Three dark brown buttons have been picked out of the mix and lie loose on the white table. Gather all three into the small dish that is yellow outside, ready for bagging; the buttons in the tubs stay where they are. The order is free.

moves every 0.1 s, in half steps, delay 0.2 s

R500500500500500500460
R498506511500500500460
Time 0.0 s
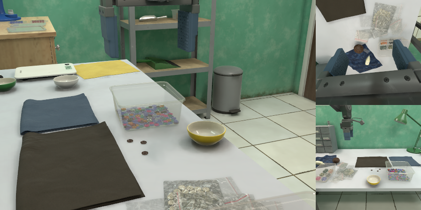C521 R499520361500600500594500534094

R496518526500500500460
R493536550
R490554571500500500460
R489566584500500500460
R489572587500500500460
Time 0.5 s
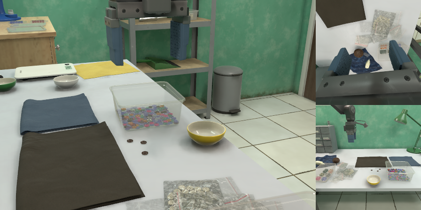C521 R498526369500600500594500534076

R489576584500500500466
R489580580
R489586573502500501500
R490592566
R492592556
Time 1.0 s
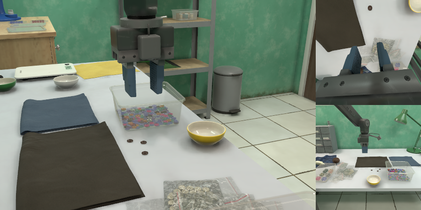C521 R494546391500600499594500534031

R493586542
R495570527
R499548513
R499526506
hold
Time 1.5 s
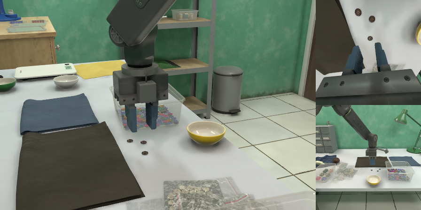C521 R493568403500600500594500534029

hold
hold
hold
R504514498
R507528497
R507536497
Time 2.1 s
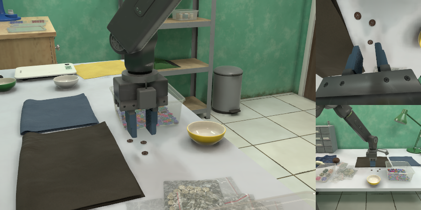C521 R492570404500600500594500534029

R504536498
R501532498
R500526500
R500518500
R500510500
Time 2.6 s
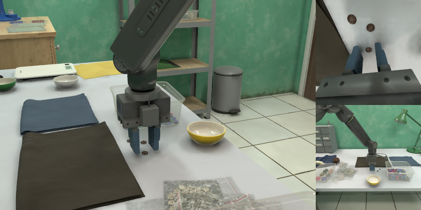C521 R494579403500600500594500534029

R500504500
hold
R500500500500500500471
hold
hold
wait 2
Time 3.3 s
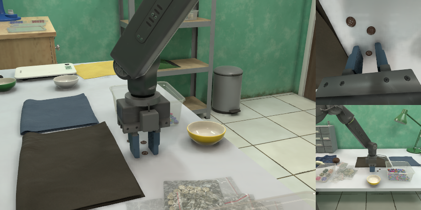C521 R494581403500600500594500534029

hold
hold
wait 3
R502486501500498500500
R506470501500494500500
R523452509500492500500
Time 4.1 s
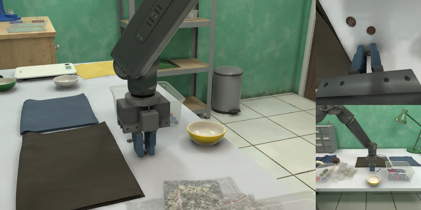C521 R494581403500600500594500534013

R545446518502490501500
R569456525502488501500
R585472530501488498500
R590488533501490498500
R588498532502490501500
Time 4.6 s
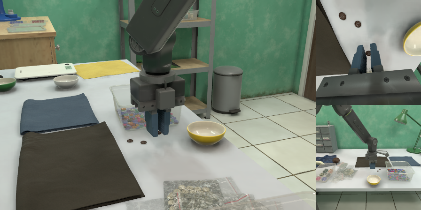C521 R503570406499600501591501542013

R578504529502488501500
R565506523502488501500
R546508516501492498500
R527508509501494498500
R511506505
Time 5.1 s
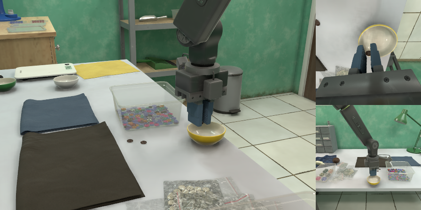C521 R524569414498600502586501551013

R503502502500498500500
hold
R500500500
R500502500
R498512499
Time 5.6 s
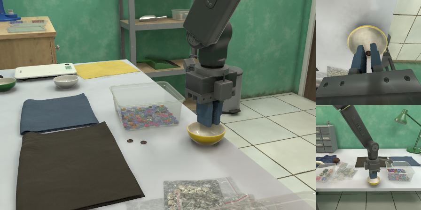C521 R528570416499600502584500554013

R498524499
R498528499
R500528500
R499520502
R500512500500500500510
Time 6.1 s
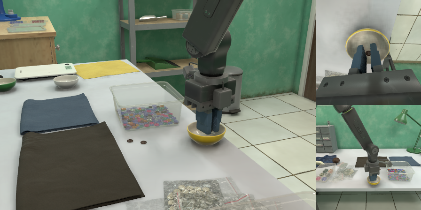C521 R528575416499600502584500554013

R500504500500500500505
R500502500
hold
hold
hold
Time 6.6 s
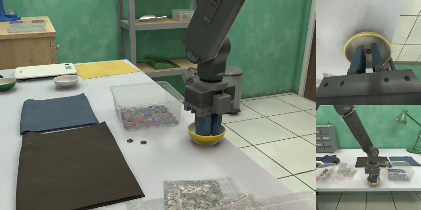C521 R528578416499600502584500554018

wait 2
R500486500500498500500
R496472500502494501512
R475458499502492501500
R448454497500490500500
R425468497502488501500
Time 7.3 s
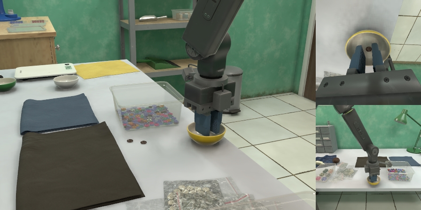C521 R527575416498600502583500555018

R413488494502488501500
R406502492500488500500
R408508493499490502500
R423518496501490503500
R441524497502490501500
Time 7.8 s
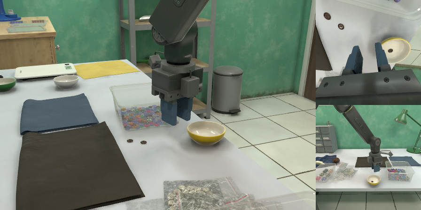C521 R508568414498600503577500564030

R462522498502490501500
R478518498501492503500
R490510501
hold
R500500500500500500500
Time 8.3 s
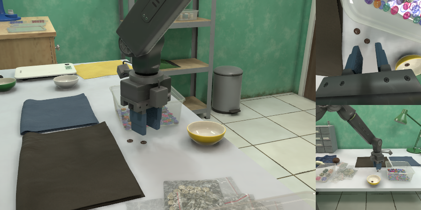C521 R494573413496600504571500570030

hold
R500502500
R500512500
R501524498
R501530498
R500528500
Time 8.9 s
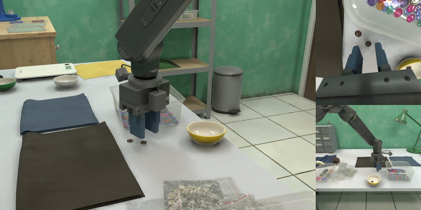C521 R493576413496600503571500571030

R500520500
R500512500
hold
hold
R500500500500500500470
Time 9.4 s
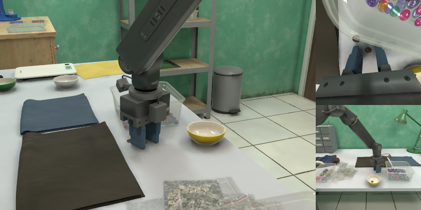C521 R493581413496600503571500571030

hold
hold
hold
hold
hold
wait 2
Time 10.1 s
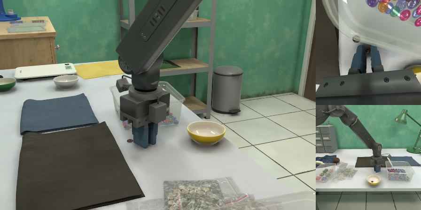C521 R493581413496600503571500571013

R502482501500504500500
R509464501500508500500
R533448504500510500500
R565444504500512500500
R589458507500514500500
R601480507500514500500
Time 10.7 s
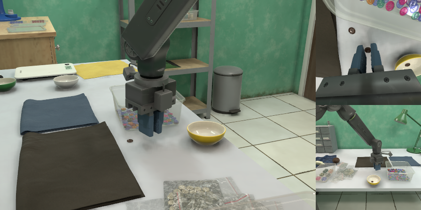C521 R498573414496600504575500566014

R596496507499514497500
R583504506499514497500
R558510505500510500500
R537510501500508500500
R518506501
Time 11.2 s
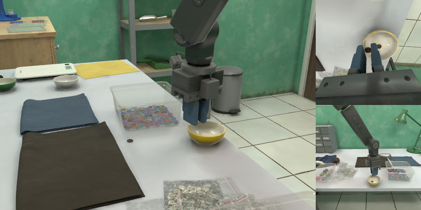C521 R522569416497600504583500556014

hold
hold
hold
R500510500
R501522498
R501526498
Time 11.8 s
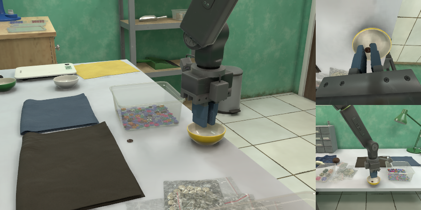C521 R526571416497600504584500554013

R500524500
R500518500
R500512500500500500510
R500504500500500500506
hold
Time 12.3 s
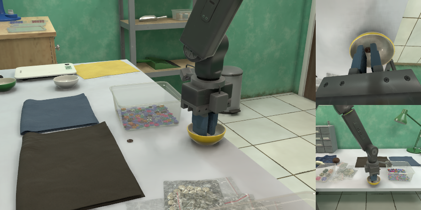C521 R526577416497600504584500554013

hold
hold
hold
hold
hold
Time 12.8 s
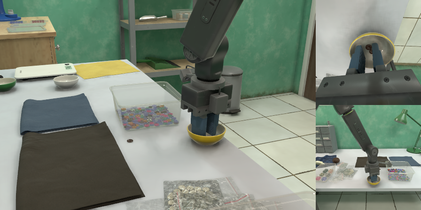C521 R526577416497600504584500554019

R500482500500504500500
R496464500500506500507
R471448501500508500500
R444442499500510500500
R417458499500512500500
R400484500500512500500
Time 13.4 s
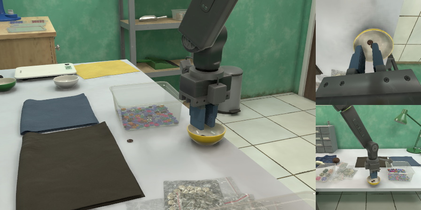C521 R523570416497600504586500551019

R393502498500512500500
R395508500500510500500
R407518500500510500500
R424526498500512500500
R449526499502510501500
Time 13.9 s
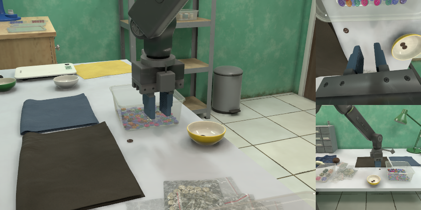C521 R498565415498600505591500541026

R471522501501506503500
R488512500
R497504501500502500500
hold
hold
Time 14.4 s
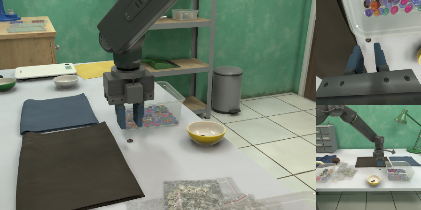C521 R485571415498600505594500535026

R500512500
R500526500
R501534498
R503534499
R500530500
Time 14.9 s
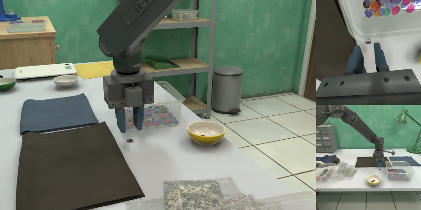C521 R485574415498600505594500534026

R500524500
R500516500
R500510500
hold
hold
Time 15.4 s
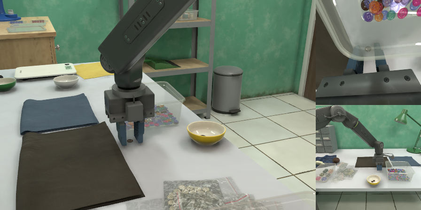C521 R485581415498600505594500534026

R500500500500500500475
hold
hold
hold
hold
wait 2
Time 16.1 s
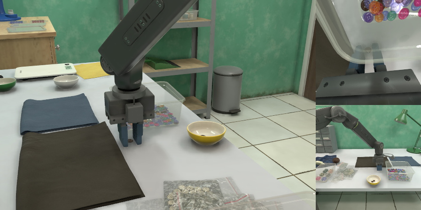C521 R485581415498600505594500534015

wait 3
R502484501
R509464501
R534450502
R565448504
R588458505
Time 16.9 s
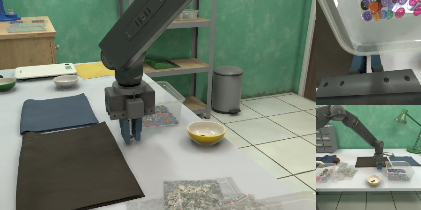C521 R486578415498600505594500534013

R602476506
R606490506
R605498505
R594504503
R580508504
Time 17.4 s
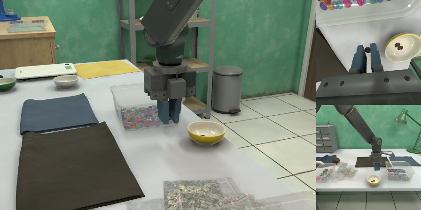C521 R509569417498600505594500534013

R556508504
R536508503
R518504501
hold
hold
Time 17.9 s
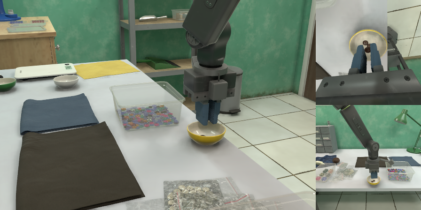C521 R528570418498600505594500534013

hold
R497512501
R499522502
R500526500
R500524500
R500518500
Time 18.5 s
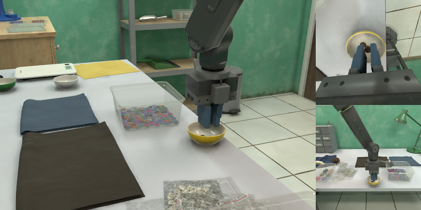C521 R529573418498600505594500534013

R500512500500500500510
R500504500500500500505
hold
hold
hold
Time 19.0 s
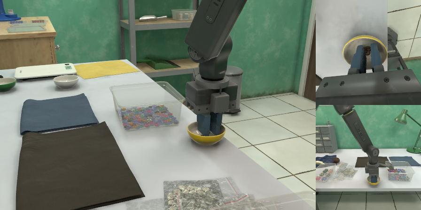C521 R529577418498600505594500534019

hold
hold
hold
hold
hold
hold
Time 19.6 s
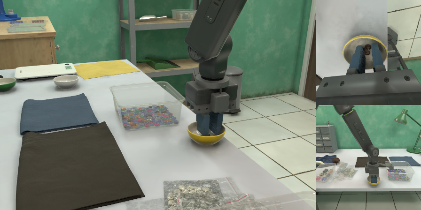C521 R529577418498600505594500534018

hold
R500486500
R500468500
R500444496
R503424490500500500540
R507414481500500500540
R510416471500500500540
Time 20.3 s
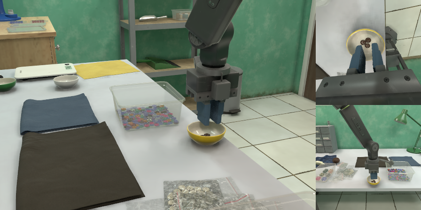C521 R529568417498600505594500534018

R512428468500500500540
R511442470500500500540
R510460476498500499534
R505476484
R502490492
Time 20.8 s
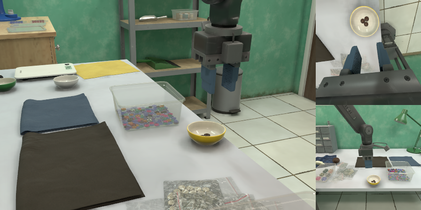C521 R531548410498600505594500534040

hold
hold
hold
hold
hold
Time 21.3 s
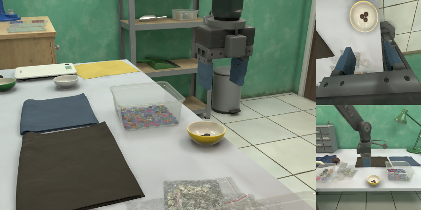C521 R532546408498600505594500534060

hold
hold
hold
hold
hold
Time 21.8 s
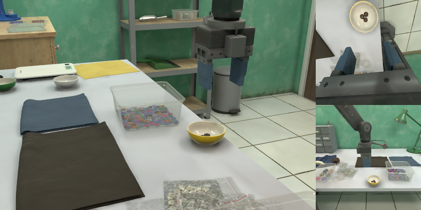C521 R532547408498600505594500534060

done
